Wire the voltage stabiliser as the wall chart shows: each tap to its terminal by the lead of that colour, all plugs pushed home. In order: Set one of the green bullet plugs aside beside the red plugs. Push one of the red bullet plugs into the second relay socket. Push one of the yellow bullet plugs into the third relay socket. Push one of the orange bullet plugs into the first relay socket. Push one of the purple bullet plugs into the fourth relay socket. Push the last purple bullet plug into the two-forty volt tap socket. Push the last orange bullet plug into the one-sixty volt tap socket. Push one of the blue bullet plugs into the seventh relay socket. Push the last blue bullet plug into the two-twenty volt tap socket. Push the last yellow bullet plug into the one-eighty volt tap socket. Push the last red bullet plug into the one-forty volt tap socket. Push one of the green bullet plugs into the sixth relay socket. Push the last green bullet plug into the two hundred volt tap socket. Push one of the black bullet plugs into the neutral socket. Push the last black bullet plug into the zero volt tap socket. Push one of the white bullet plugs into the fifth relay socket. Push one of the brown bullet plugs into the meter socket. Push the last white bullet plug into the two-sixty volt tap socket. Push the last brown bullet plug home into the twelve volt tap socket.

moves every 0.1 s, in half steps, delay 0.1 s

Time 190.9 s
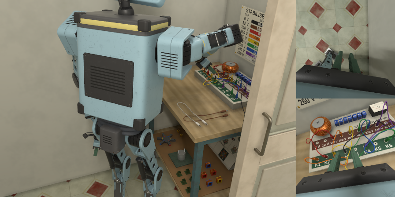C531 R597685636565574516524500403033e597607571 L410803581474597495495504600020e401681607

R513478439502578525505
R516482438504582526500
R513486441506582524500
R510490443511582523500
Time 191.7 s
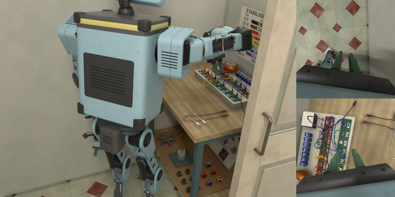C531 R601679612522593471421500439038e606608556 L410804581474596495495504600020e401681607

R514504454525582508500
R516502454526582504500
R518502455527580501500
R519502455526580496500
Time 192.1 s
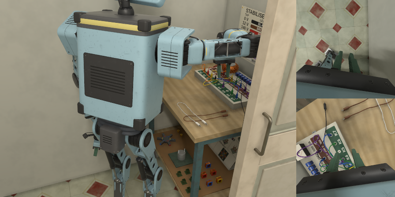C531 R604679602501598483400500496038e613609537 L410804581474596495495504600020e401681607

R521500456525582492500
R524500454524582487500
R526500455522582485500
R526500453519582482500
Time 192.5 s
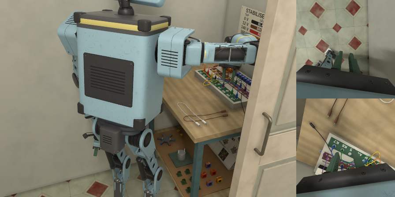C531 R609679592502600501416501554038e615609517 L410804581474596495495504600020e401681607

R527500451516582479500
R527498449514582477500
R528498447510582476500
R528500445504582474500
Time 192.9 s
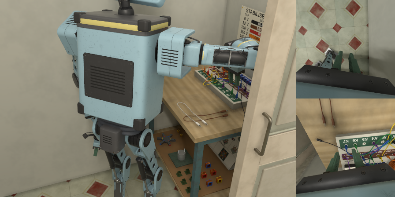C531 R615679582520598508462500593038e613610503 L410804581474596495495504600020e401681607

R526504445501582473500e500500498
R525516442499582473500e503502513
R525528440494582474500e506506526
R522540437489582477500
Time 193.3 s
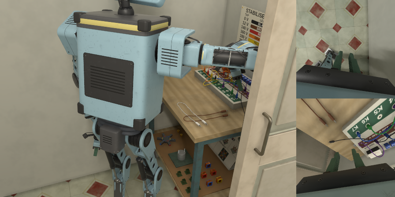C531 R620680570539592491522500598038e613610502 L410804581474596495495504600020e401681607

R520546439487580478500
R515552440483578479500
R512552445482572483500
R508554459486556488500
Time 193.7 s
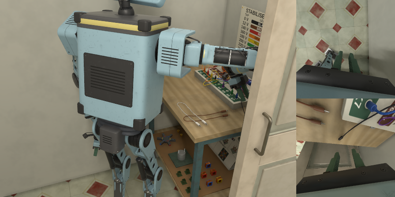C531 R625690556538582458573500568038e614614510 L410804581474596495495504600020e401681608

R505552472491536494500
R501542486495518497500
R499528496
R500514500
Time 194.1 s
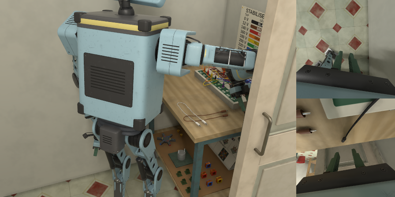C531 R626700550528576442590500543038e614619517 L410804581474596495495504600020e401681608

R500506500
hold
hold
R500510502509510504484
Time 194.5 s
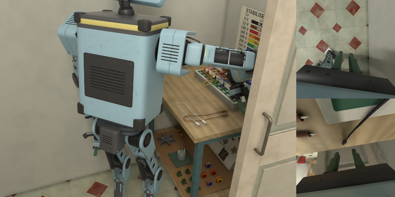C531 R626702550528576442590500543038e614620518 L410804581474596495495504600020e401681608

R501520502516520508500
R501530502519524507500
R499534504517522506500
R500528502
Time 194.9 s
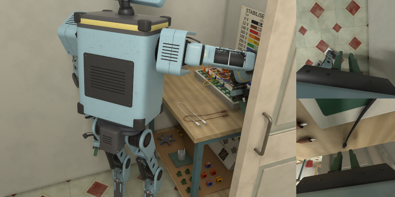C531 R626706550518582446595500532022e614620516 L410804581474596495495504600020e401681608

R500516500504504501500e499498504
R500508500
hold
hold
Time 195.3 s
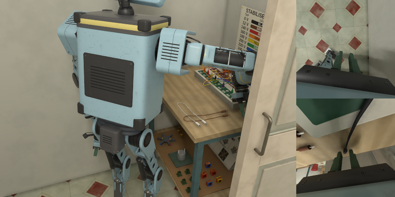C531 R626710551514585449597500526022e614620516 L410803581474597495495504600020e401681607

R500500500500500500478
hold
hold
hold
